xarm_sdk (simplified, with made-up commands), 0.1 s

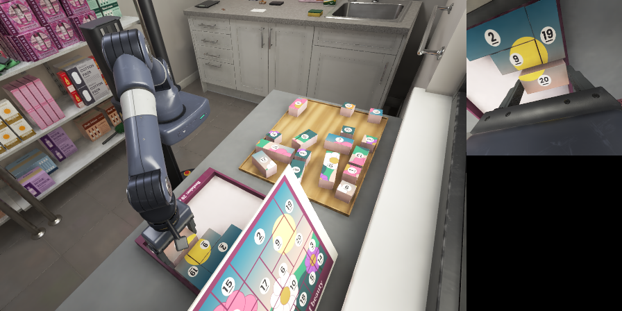R 512 -408 66, 0 0 -100, -4 -100 0, 86. Base. Camera 843 -542 653, -46 55 -69, 82 56 -10
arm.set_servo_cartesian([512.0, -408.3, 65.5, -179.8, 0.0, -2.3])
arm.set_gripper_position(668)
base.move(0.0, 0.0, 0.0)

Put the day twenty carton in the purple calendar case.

arm.set_servo_cartesian([514.1, -411.0, 48.8, -180.1, 0.0, -2.3])
arm.set_gripper_position(594)
base.move(-0.1, -0.1, 0.0)
